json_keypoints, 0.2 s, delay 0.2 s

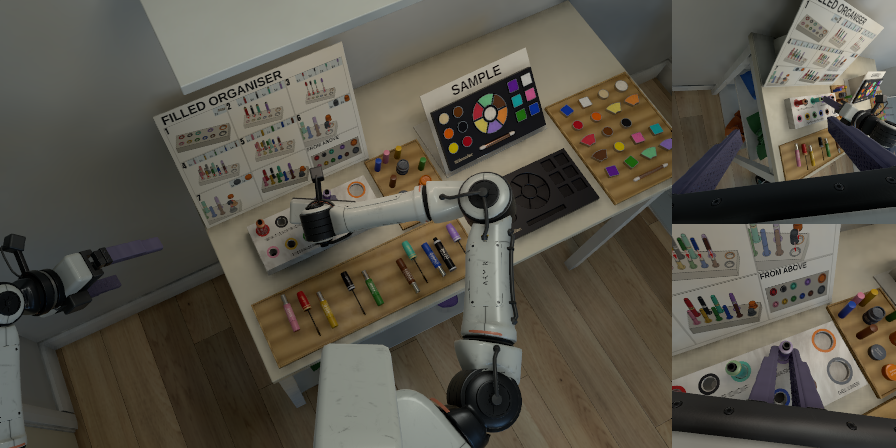R 561 -339 62, 41 -38 -83, -67 -74 0, 17. L 607 65 262, 9 -67 -74, -21 -74 64, 128. Base. Camera 105 -12 1284, 30 -23 -92, -62 -78 -1
{"right": {"points": [510.9, -293.9, 161.8, 572.9, -325.3, 62.3, 548.1, -352.6, 62.2]}, "left": {"points": [596.3, 144.7, 350.8, 591.7, 10.1, 309.2, 622.3, 119.7, 214.6]}, "base": [0.0, 0.0, 0.000]}

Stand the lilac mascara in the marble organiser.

{"right": {"points": [510.9, -294.1, 160.4, 578.2, -319.7, 60.9, 543.0, -358.3, 60.8]}, "left": {"points": [596.2, 144.7, 350.8, 591.7, 10.1, 309.2, 622.3, 119.7, 214.6]}}
